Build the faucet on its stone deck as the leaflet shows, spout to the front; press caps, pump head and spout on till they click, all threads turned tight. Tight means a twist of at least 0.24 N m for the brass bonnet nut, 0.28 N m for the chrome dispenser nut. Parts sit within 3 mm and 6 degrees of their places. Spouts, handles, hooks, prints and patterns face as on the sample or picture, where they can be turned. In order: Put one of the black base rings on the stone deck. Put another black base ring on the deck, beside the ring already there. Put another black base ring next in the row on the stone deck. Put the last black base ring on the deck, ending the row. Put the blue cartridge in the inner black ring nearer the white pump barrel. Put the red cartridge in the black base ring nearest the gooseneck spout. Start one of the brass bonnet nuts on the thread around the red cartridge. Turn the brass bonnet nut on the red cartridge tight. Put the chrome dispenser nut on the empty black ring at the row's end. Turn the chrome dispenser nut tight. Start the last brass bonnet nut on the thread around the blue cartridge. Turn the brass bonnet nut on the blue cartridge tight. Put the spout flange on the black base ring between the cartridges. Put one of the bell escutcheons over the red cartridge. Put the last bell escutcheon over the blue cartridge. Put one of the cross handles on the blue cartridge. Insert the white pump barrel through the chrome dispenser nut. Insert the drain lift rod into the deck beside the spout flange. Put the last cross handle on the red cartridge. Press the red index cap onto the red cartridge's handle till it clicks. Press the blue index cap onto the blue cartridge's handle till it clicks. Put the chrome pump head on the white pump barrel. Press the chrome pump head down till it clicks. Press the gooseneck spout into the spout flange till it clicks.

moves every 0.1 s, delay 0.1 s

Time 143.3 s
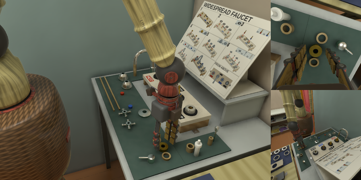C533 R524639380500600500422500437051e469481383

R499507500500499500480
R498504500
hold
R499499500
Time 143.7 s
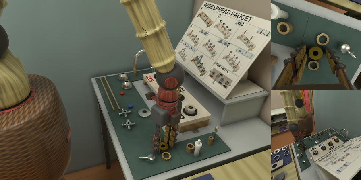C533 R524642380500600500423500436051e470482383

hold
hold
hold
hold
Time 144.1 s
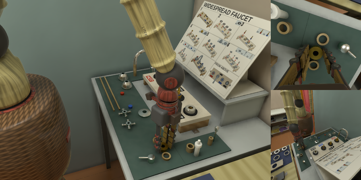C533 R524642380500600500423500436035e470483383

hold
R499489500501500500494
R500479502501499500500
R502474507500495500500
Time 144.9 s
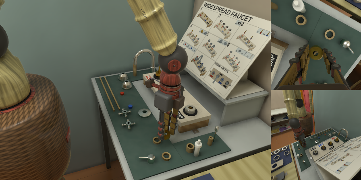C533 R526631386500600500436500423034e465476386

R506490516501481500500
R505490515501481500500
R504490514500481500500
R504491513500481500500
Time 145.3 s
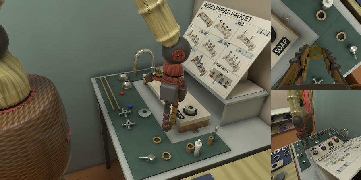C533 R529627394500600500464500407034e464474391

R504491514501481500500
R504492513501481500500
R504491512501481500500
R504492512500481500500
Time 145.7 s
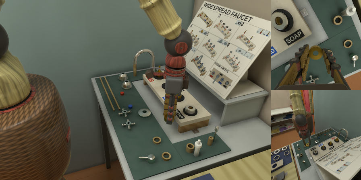C533 R531624400500600501492501400034e464474394

R504491512500481500500
R504492512501481500500
R504492512501481500500
R503492511500481500500
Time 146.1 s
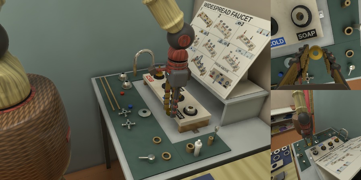C533 R533621406499600501521501402034e464473396

R504492511500481499500
R504492512501481499500
R504492512501481500500
R504491511500481500500
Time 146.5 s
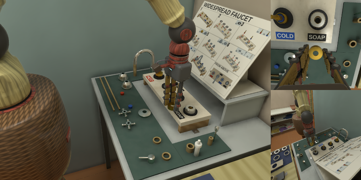C533 R535618411500600501548501412034e464473399

R504492511500481500500
R503492512501481500500
R503492512501481500500
R504492511500481500500
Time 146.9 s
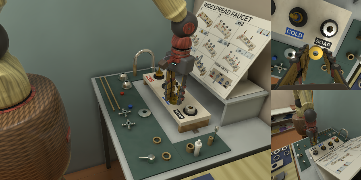C533 R537615416499600501569501427034e464472401

R504492512500481500500
R504492513500481500500
R504491512501481500500
R504491513501481500500
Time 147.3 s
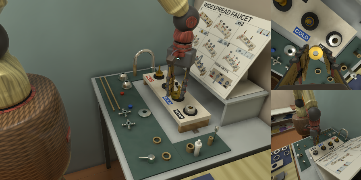C533 R539612422499600500588501453034e464473404

R504491513500481500500
R504491513500481500500
R505491514501481500500
R505491516501481500500
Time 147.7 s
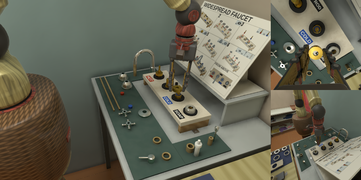C533 R542609428499600500597501477034e464473406

R505493517500481500500
R507494519500481499500
R507497520501482499500
R505503515501487500500
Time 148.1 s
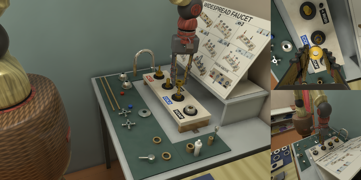C533 R545608437499600500600501509034e466475411

R503508509500493500500
R500507504
hold
hold
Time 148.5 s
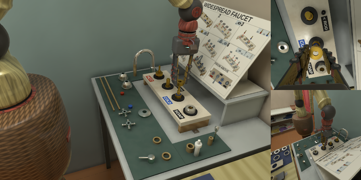C533 R546611440499600499599501515034e467477413

R499497498
hold
hold
R500502499501500499500
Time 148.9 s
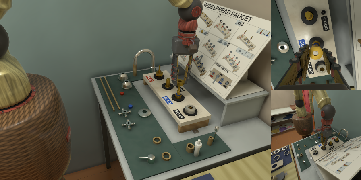C533 R546610440499600499599501515034e467477413

R500506498502500498500
R499507498
R499507498
R499509499
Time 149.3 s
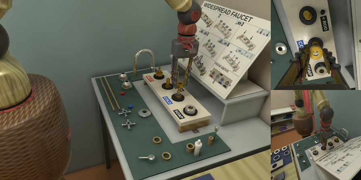C533 R546614440501600501599499515034e468478413

R499512499
R499513499
R499513499
R499511499
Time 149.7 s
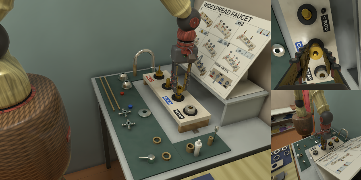C533 R546620440500600501599499515034e471481413

R498510499
R498508499
R499504499
R500500499
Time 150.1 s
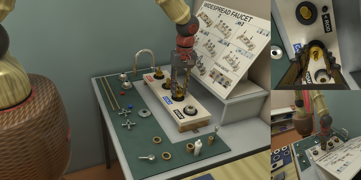C533 R546624440501600501599499515034e472484414

hold
hold
R500499499501512500500
R500499499500527500500
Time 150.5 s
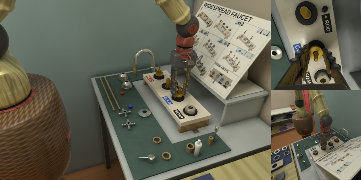C533 R546624440501600501600499508034e472484414

R499499499500539500500
R499499499500547500500
R499499499500551500500
R499499499500551500500
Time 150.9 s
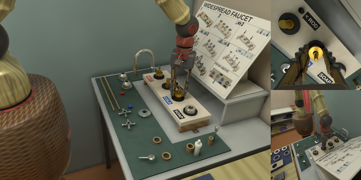C533 R546624440501600501584499446034e472484414

R500499499500551500500
R500499499500551500500
R500499499500552501500
R500499499500552501500
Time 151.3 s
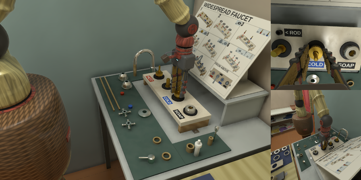C533 R546624440501600500532500405034e472484414

R500499499500551500500
R500499499499551500500
R500499499499551500500
R500499499499551500500
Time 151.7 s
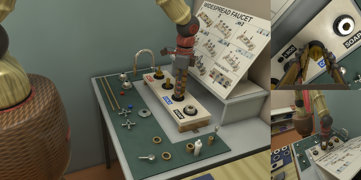C533 R546624440499600500449500414034e473484414

R500499499499551500500
R500499499499551500500
R500499499499551500500
R500499499499552500500
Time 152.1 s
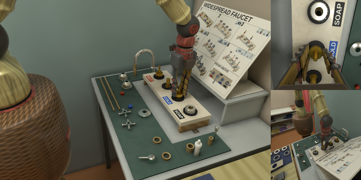C533 R546624440499600500404500473034e473484414

R500499499499552501500
R500499499500551501500
R500499499500551500500
R500499499500550500510
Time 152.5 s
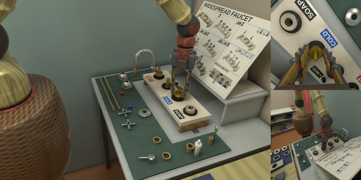C533 R546625440499600501412499548034e473484414

R500499499500543501509
R500499499500533501500
R500499499500518500500
R500499499500506500500
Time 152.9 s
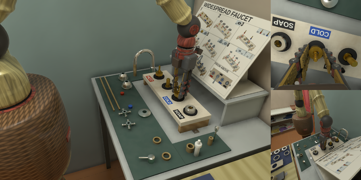C533 R546625440499600501444498583038e473485414

hold
hold
hold
hold
R499498499500486500500
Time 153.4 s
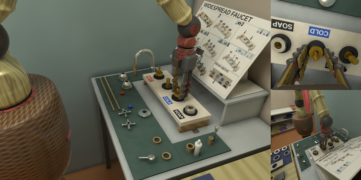C533 R546625440499600501446498584044e473485414

R499498499501471499500
R499498499502459499500
R499498498502451500500
R499498499501447500500
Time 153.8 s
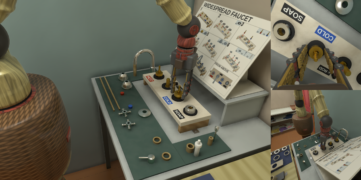C533 R546625440499600502409498542044e473485414

R499499499501446500500
R499498499502446500500
R499498499502446499500
R499498499502446499500
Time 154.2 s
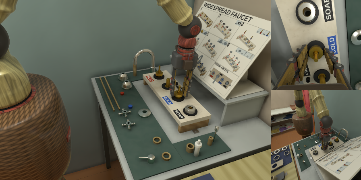C533 R546625440498600502407499463044e473485414

R498498499501446500500
R499498499501446500500
R500498499502446500500
R499498499502446499500
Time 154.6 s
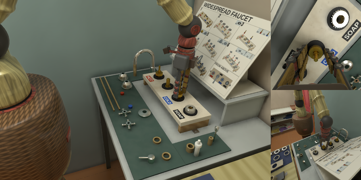C533 R546625440497600501463500407044e473485414

R499498499502446499500
R499498499501446500500
R499498499501446500500
R499499499502446499500
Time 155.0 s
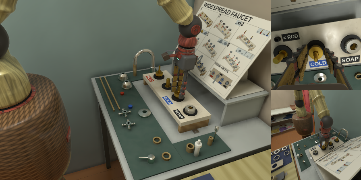C533 R546625440497600501532502405044e473485414

R499499499502446499500
R499498498501446499500
R499498499501446500500
R499498499501446500500
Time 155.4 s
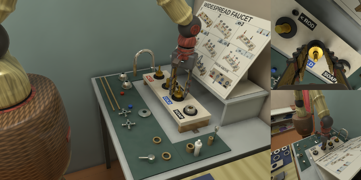C533 R546625440497600500595502468044e473485414

R500498499502447499500
R499498499502447499500
R499498499501446500500
R499498499501446500500
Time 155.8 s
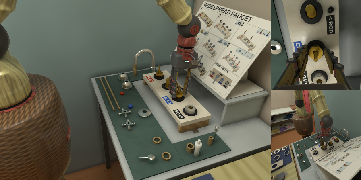C533 R546625440498600500589502546044e473485414

R499498499502446500500
R499499499502446500500
R499498499502447499487
R499498499501455499500
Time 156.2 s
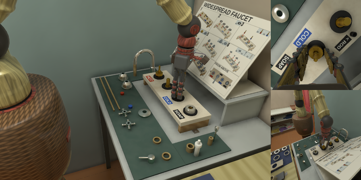C533 R546625440499600500528500596044e473485414

R499498499501466500500
R499498499501481500500
R500498499501493500500
R499498499
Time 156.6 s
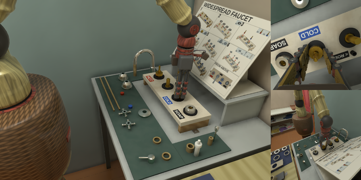C533 R546625440499600501496499600035e473485414

hold
hold
R499498498500500500494
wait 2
R499498498499514500500
R499498498499529500500
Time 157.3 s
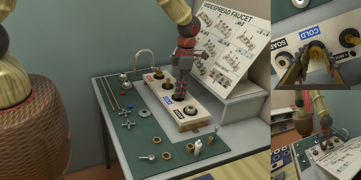C533 R546625440498600501498499600034e473485414

R499498498499541500500
R499498499498550500500
R499498499497554500500
R499498499497554501500
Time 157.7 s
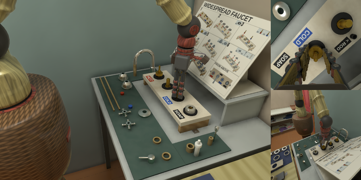C533 R546625440499600501550499586034e473485414

R499498499498554501500
R499498499498554501500
R499498499498554501500
R499498499499554502500
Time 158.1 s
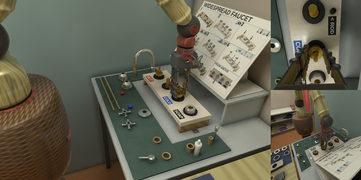C533 R546625440499600499599501513034e473485415

R499498499499555502500
R499498499499555501500
R499498499499554501500
R499498499499554501500
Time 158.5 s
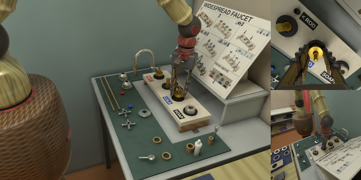C533 R546625440497600500577502437034e473485414

R499498499498554501500
R499498499498554500500
R499498499498554500500
R499498499498554500500
